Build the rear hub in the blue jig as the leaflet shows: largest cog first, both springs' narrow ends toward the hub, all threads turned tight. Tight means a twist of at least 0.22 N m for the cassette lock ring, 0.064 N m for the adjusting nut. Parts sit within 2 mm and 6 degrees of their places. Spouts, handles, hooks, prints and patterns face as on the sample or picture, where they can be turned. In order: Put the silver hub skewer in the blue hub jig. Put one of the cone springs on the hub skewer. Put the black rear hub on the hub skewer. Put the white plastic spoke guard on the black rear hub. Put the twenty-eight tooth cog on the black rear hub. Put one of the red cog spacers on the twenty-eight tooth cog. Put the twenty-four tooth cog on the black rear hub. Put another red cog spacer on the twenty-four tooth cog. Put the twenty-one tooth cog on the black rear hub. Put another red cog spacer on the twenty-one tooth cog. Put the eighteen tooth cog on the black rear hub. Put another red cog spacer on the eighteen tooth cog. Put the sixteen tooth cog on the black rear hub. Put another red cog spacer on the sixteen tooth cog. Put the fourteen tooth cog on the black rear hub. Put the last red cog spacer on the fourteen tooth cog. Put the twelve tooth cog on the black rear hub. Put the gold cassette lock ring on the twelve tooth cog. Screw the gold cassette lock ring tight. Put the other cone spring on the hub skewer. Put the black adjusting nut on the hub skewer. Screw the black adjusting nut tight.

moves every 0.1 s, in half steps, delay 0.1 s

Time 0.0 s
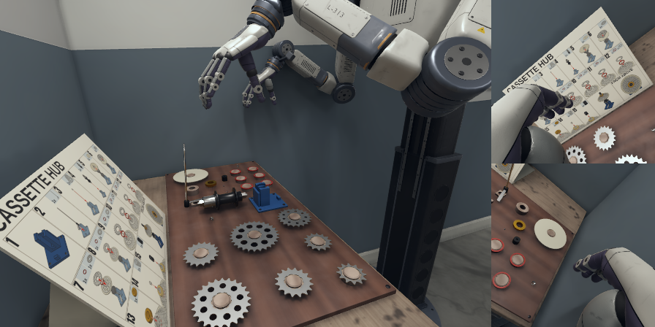C520 R516534513500600500405500469096t515488623i521606624m504606625r487607622l472604602e606526541 L495515387500600500595500531096t515512623i521394624m504394625r487393622l472396602e581509358

hold
B500505505
B500518516
B500533529
B501540535
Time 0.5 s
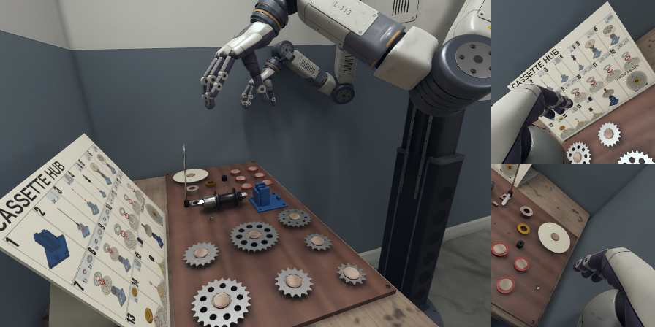C520 R515534508500600499406500467096t515488623i521606624m504606625r487607622l472604602e606526538 L498515381500600499594500533096t515512623i521394624m504394625r487393622l472396602e583509355

B502536531
B502520517
hold
hold
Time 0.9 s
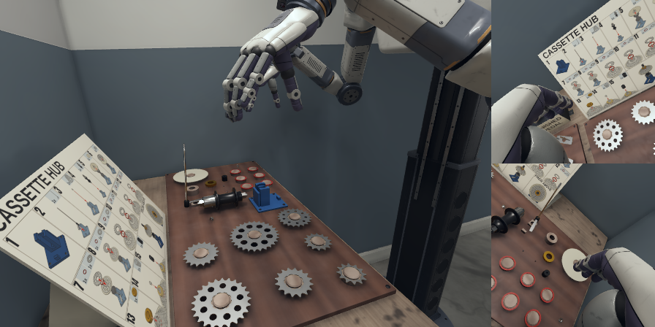C520 R516533482500600501409500460096t515488623i521606624m504606625r487607622l472604602e603526522 L509516353500600501591500541096t515512623i521394624m504394625r487393622l472396602e596509338

hold
hold
hold
hold
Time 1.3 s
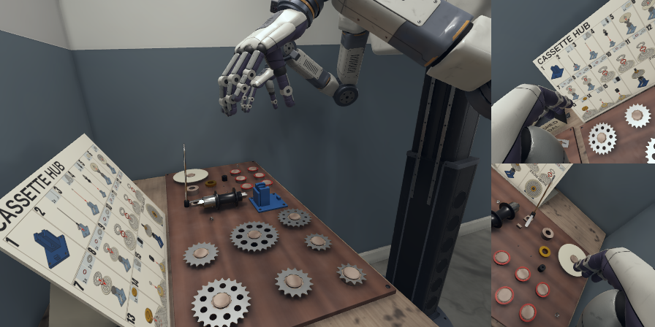C520 R515534488500600499408500460096t515488623i521606624m504606625r487607622l472604602e603526523 L507515360500600500592500540096t515512623i521394624m504394625r487393622l472396602e595509339

hold
hold
hold
hold
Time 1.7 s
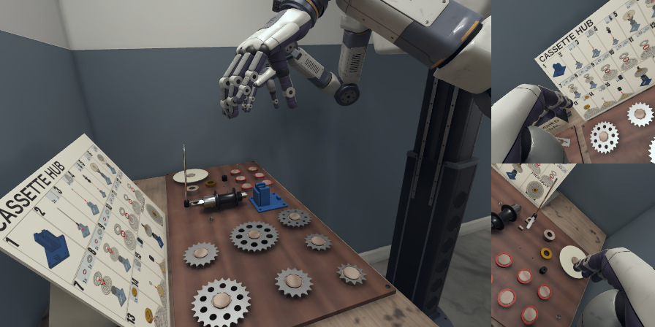C520 R515534487500600500408500460096t515488623i521606624m504606625r487607622l472604602e603526523 L507515358500600500592500540096t515512623i521394624m504394625r487393622l472396602e595509338

hold
R501502494 L501506494
R500514500e500514500 L500514500e500514500
R500530503e500530500 L500528503e500530500
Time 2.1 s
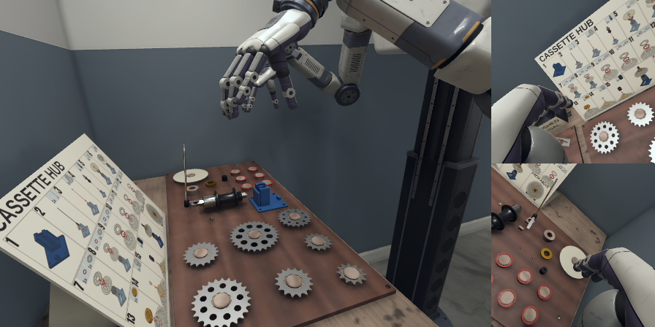C520 R515534486500600500408500460096t515488623i521606624m504606625r487607622l472604602e603526523 L507516358500600500592500540096t515512623i521394624m504394625r487393622l472396602e595509338

R500542503e500542500 L500540503e500542500
R500550500e504544499 L500550500e503546500
R500554497e506546498 L499556498e504548502
R502550499e504544499 L500550497e503546500
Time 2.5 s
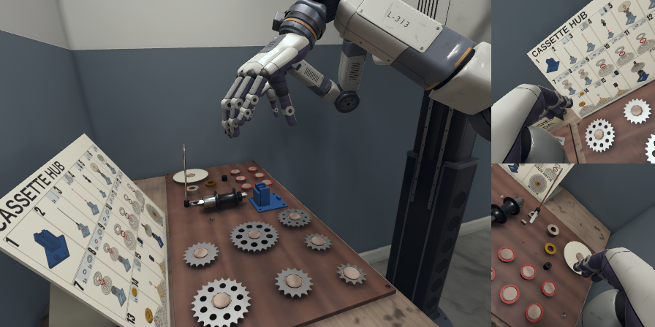C520 R515543487500600500408500460096t515488623i521606624m504606625r487607622l472604602e603533523 L507525358500600500592500540096t515512623i521394624m504394625r487393622l472396602e596516339

R500544500e500544500 L500544500e500544500
R498542501e498544501 L501542502e500544500
R498544501e498544501 L500544503e500544500
R500546500e500544500 L500546500e500544500
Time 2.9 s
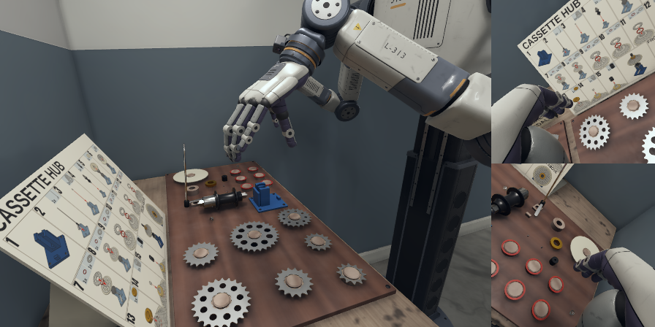C520 R515552486500600500408500460096t515488623i521606624m504606625r487607622l472604602e604542522 L507534358500600500592500540096t515512623i521394624m504394625r487393622l472396602e596526339

R500544500e500544500 L499544498e500544500
R500542500e500544500 L502542499e500544500
R500540500e497544500 L500540500e500544500
R500540500e497544500 L500542500e500542500
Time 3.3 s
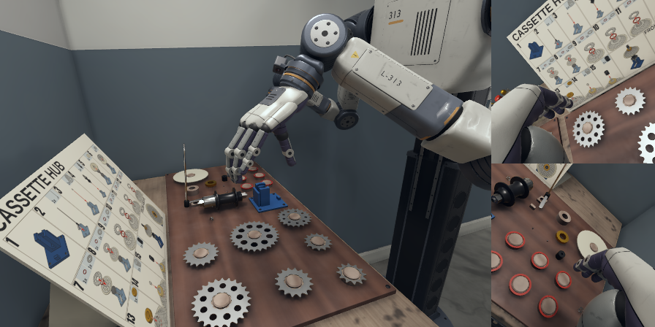C520 R515562486500600500408500460096t515488623i521606624m504606625r487607622l472604602e604551522 L507543358500600500592500540096t515512623i521394624m504394625r487393622l472396602e596535339

R500544500e500544500 L500544500e500544500
R500544500e500544500 L500544500e500544500
R500540500e498544501 L500540500e497542500
R500530500e491544502 L500530500e493538498
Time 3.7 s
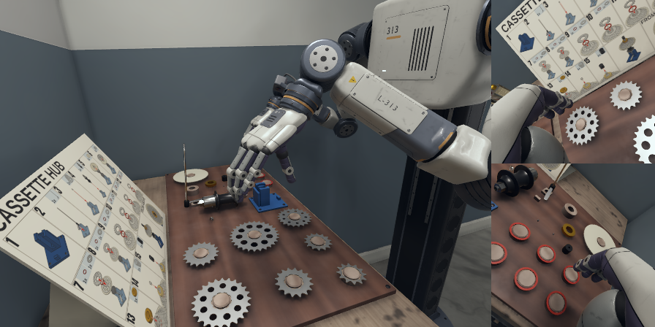C520 R515570486500600500408500460096t515488623i521606624m504606625r487607622l472604602e604560522 L507552358500600500592500540096t515512623i521394624m504394625r487393622l472396602e596544339

R500518500e491528502 L500516500e494524499
hold
hold
hold
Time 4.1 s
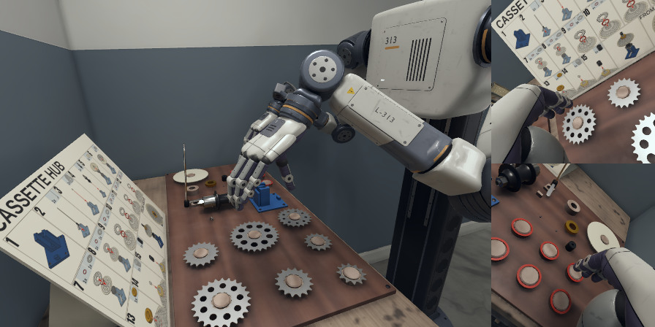C520 R515573486500600500408500460096t515488623i521606624m504606625r487607622l472604602e603566523 L507555358500600500592500540096t515512623i521394624m504394625r487393622l472396602e595549338

hold
hold
hold
Ri499500500m500493500r500499500 L500502500
Ri497500500m500467494r500480501l501492504
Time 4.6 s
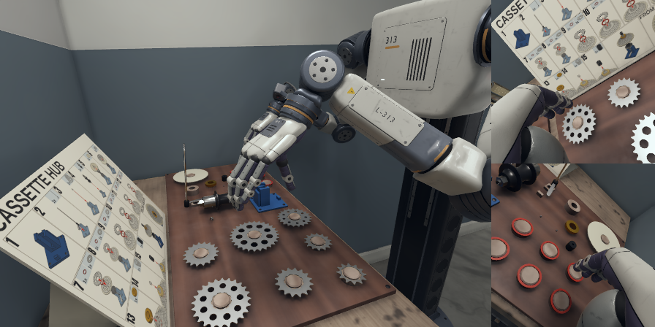C520 R515573486500600500408500460096t515488623i521606624m504606625r487607622l472604602e603566523 L507555358500600500592500540096t515512623i521394624m504394625r487393622l472396602e595549338

Ri495500500m501445473r501448487l503463506
Ri495500500m502449457r502437457l507439486
Rm502472461r502458447l506447460
Rr502486461l505473456
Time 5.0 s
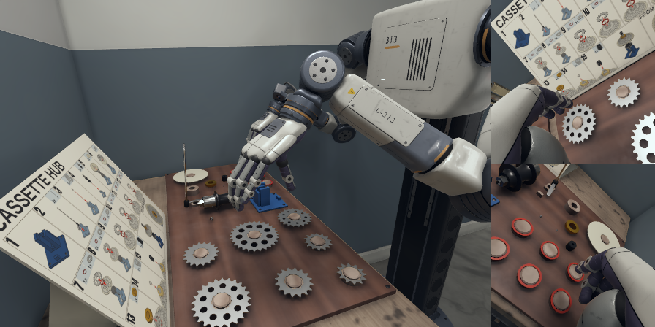C520 R515573486500600500408500460075t515488623i516605624m505552600r488554607l474565607e603566523 L507555358500600500592500540096t515512623i521394624m504394625r487393622l472396602e595549338

Rm500497492r501499487l501496474
Rm500500494r500500498l500500491
Rr500500498
Rr500501497l500500498
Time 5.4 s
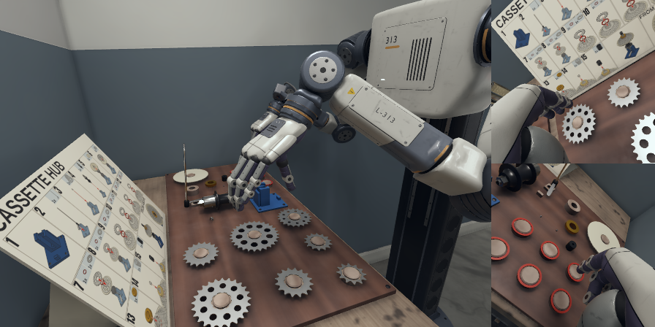C520 R515573486500600500408500460071t515488623i515605624m506543577r490540570l479539564e603566523 L507555358500600500592500540096t515512623i521394624m504394625r487393622l472396602e595549338

Rr500500498l500500498
Rr500500498
Rr500500499l500500498 Li499500500m500508500r500503501
Li497500500m500530494r500525500l501510505
Li495500500m501553474r501555484l504540505
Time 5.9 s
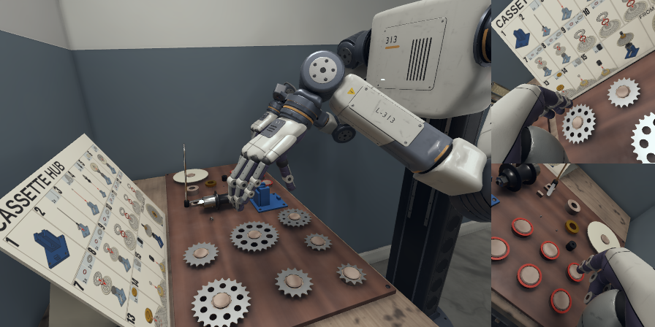C520 R515573486500600500408500460072t515488623i515605624m506544574r490540566l479539561e603566523 L507555358500600500592500540096t515512623i521394624m504395625r487394622l472396602e595549338

Li495500500m502551453r502559458l507562483
Lm502530457r502538446l506552457
Lm501509475r501512462l503524456
Ll500502473
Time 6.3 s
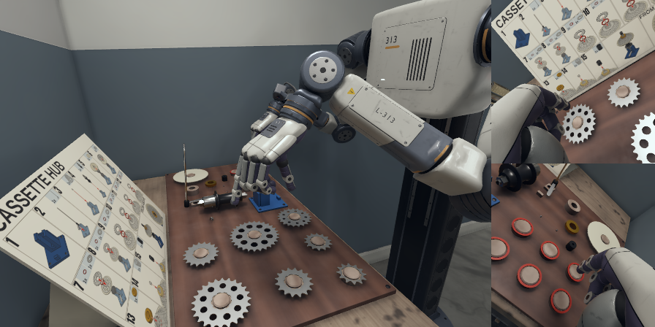C520 R515573486500600500408500460072t515488623i515605624m506544574r490540566l478539560e603566523 L507555358500600500592500540072t515512623i515395624m506455582r489459583l478459587e595549338

Lr501500496l500500493
Ll501500498
Ll501500498
Ll501500498
Ll500500499
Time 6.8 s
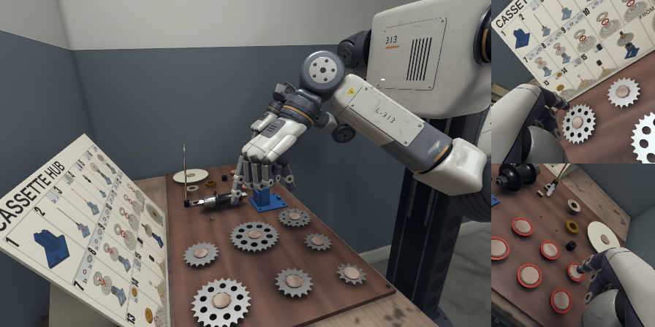C520 R515573486500600500408500460072t515488623i515605624m506544574r490540566l478539560e603566523 L507555358500600500592500540072t515512623i515395624m506456575r491460566l479461560e595549338

hold
Ll500499500
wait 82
R491498492493502498500t500503501i500494501 L501502507500508500500t500497501i500506501
R479496484485502497500t500512501i500483498 L504504515500516500500t500488501i500517498
R464494473476504496500i500484497 L505506522500526500500i500517497
R455492465469504494500t500512500i500485489 L507508528500534500500t500488500i500515489
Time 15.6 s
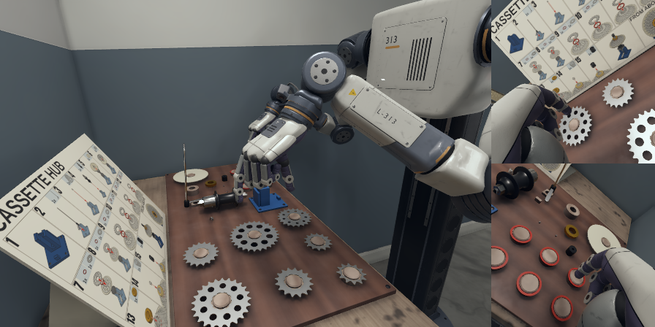C520 R513573484501600493408498461058t515495625i515592624m506544574r490540566l478539560e601566522 L508556360500600500594500533058t515505625i515408624m506456575r491460566l479461560e596549338

R448490460462506492500t500509496i501487485 L508508532500540500500t500491496i501513485
R448490460462506492500t500511489i501489487 L508508532500540500500t500489490i501511488
R448492460462506492500t500512483i501490493 L508508532500540500500t500488483i501509493
R449492457462504492500t500510486i501491499 L510510534500540500500t500490486i501509499
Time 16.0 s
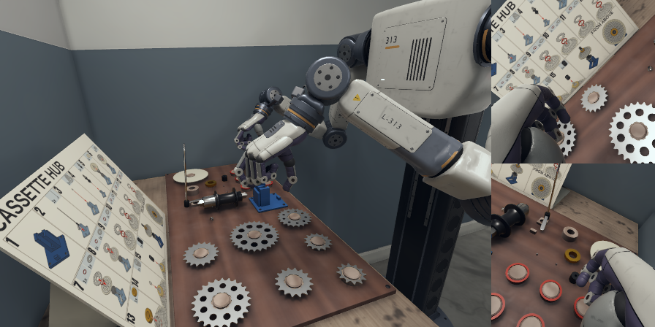C520 R503571475505595469406494466035t516510618i516576608m506544574r490540566l478539560e591569515 L509557366500600500600500507035t516490618i516425608m506456575r491460566l479461560e598550337

R447492458461506494500t501511492i501490500 L510510534502540499500t501490492i501505500
R447492458461506494500t501511497i500495500e464510447 L510510534502540499500t501490497i500505500
R447494458462506492500t501510500 L508508532501540502500t501490499i500502499
R447494455462506492500t500503499i501495498m500500499r500500499l500501499 L510508534501542502500t500497498i501506497m500500498r500500499l500500499
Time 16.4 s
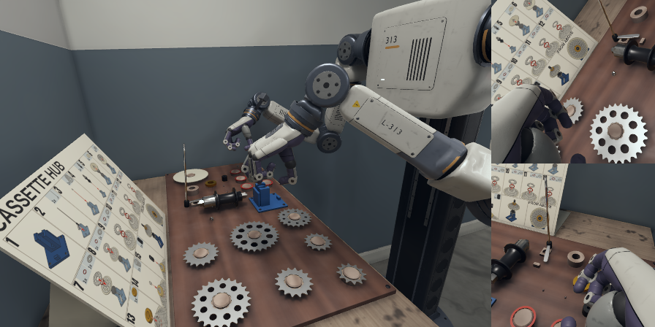C520 R492569466509582444405490471017t516524606i517566608m506544574r490540566l478539560e583571507 L511559373500600500598500479018t516477607i517432608m506456575r491460566l479461560e600549335

R449494457464506494500t500498500i500498500m500500501r499500500e469504463 L510508534500540500500t500501500i500503500m500500499r499500500
R449494457461508494500t501501500m500500501r500500501e472500479 L510508534502542499500t501500500m500500501
R447494458461508494500t501503500m500500501r500500501l501500500e472498479 L510508534500540500500t501497501m500500501
R449494457462506492500t501504500e473494481 L510508534500540500500t501496500
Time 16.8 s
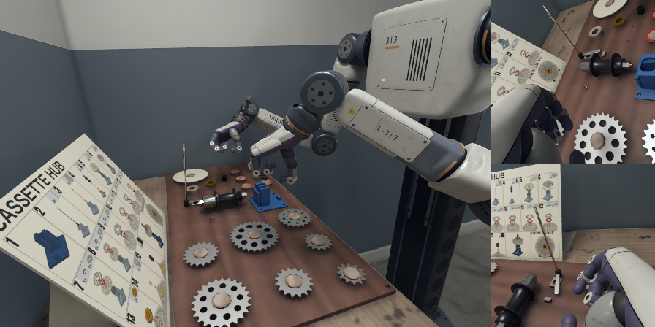C520 R481567456510564424403488478013t517526607i518564608m506544574r490540566l478540559e576572499 L513561380500600500587500451014t517475606i517435608m506457574r490460566l479461559e599549334

R450496456462506492500t500507497i501493497m500500498r500500498l501500499e472494482 L510510534500540500500t500493498i501508497m500500499r500500499l500500499
R450496456462506492500t500501500i500500501m500500499r500500499l500499500e473494486 L508510532502540499500t500498500i500501500m500500501r501500500l500500501
R447496455461506494500i500501500m500500501l500500501e472494482 L510510534502540499500i500499500m500500501l500500501
R447496455462506492500i499503501m500500501r500500501l500500501e471492480 L507506530500538500500t500502501m500500501r500500501
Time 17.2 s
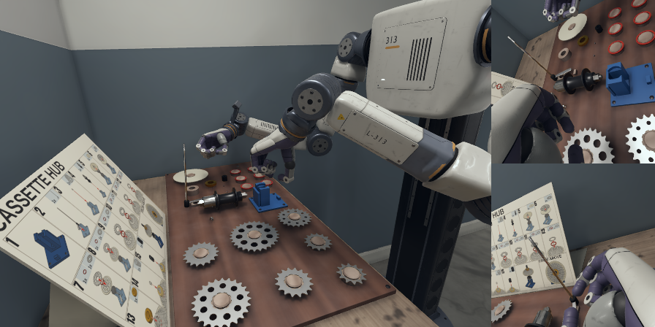C520 R471565447509541409402489485007t517531605i518562607m506543573r490540565l479539559e570571496 L515563387500600500571500429007t517470606i518438607m506457574r490460566l478461559e598548335

R449496454462508492500e469490484 L506506526500532500500
R450496453464508494500e469490482 L505504519500522500500
R452496452464506494500e467488470 L503502510502512499500
R455496446466506494500e466488466
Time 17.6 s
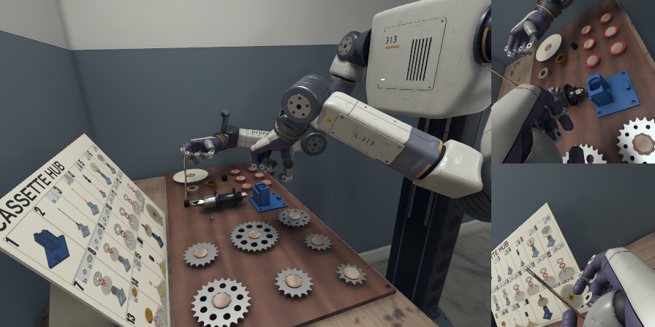C520 R460563437507516401401490492010t517529606i518564608m506543574r490540566l479539560e563569492 L517564392500600500555500416010t517471606i518435607m506457575r490460566l478461560e595547337

R469498445475504495500e475490476
R485500450e487494490
R496500470496502498500e495498497
hold
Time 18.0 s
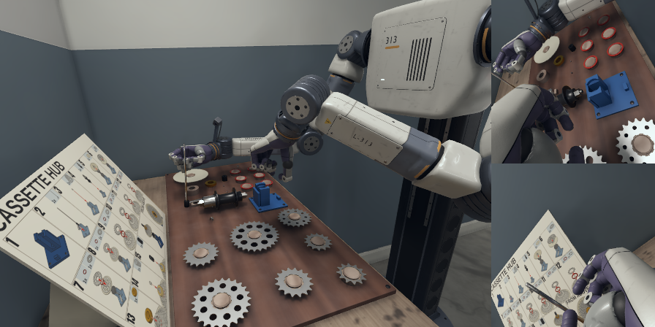C520 R455562427505501400400492495010t517529606i518564608m506543574r490540566l479539560e558567487 L517564392501600500554500416010t517471606i518435607m506457575r490460566l478461560e594547337

L500500500
hold
hold
R499500490
R502502480e497498500
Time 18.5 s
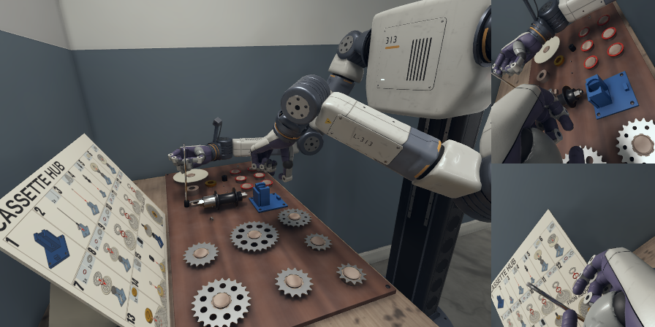C520 R454562426504500400400492496010t517529606i518564608m506543574r490540566l479539560e558567487 L517564392501600500554500416010t517471606i518435607m506457575r490460566l478461560e594547337

R503502472e496498501
R501502476498500501500e496498501
R500502484
hold
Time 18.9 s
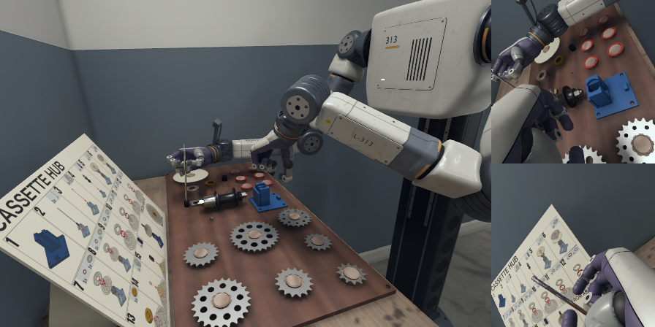C520 R455562421504500400400492496010t517529606i518564608m506543574r490540566l479539560e557566487 L517564392501600500554500416010t517471606i518435607m506457575r490460566l478461560e594547337

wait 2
Rt500505500i500495500
hold
Ri501495500
Rt500502500i501495500
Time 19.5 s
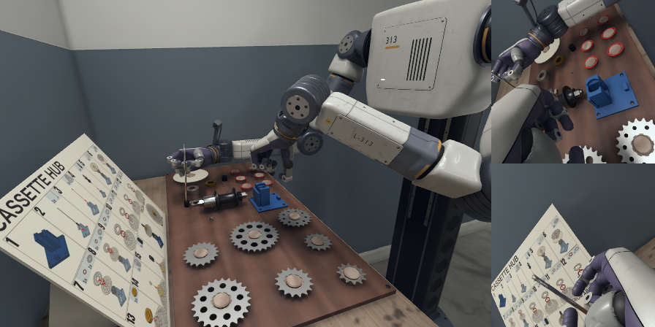C520 R455563421504500400400492496005t517532607i518561608m506543574r490540566l479539560e557566487 L517564392501600500554500416010t517471606i518435607m506457575r490460566l478461560e594547337

Rt500502500i501495500
Rt500498500i500495500
Rt500496500i500495500
Rt500499499i500499499
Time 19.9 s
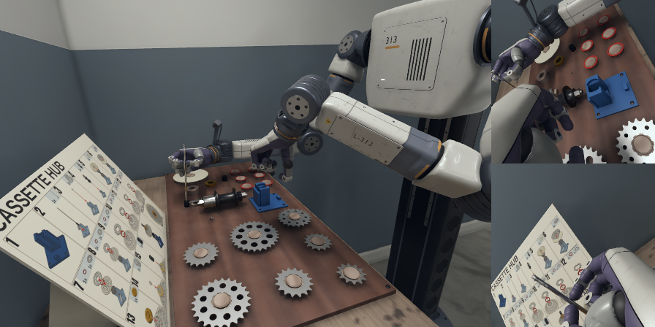C520 R455563421504500400400492496000t517535607i519555608m506543574r490540566l479539560e557566487 L517564392501600500554500416010t517471606i518435607m506457575r490460566l478461560e594547337

Rt500504498i500498498m500500499r500500498l500500499
Rt500505500i500498500m500500501r500501500l501500500
Rt500504501m500500501r500501500l501500500
Rt500504501r500500501l500500501
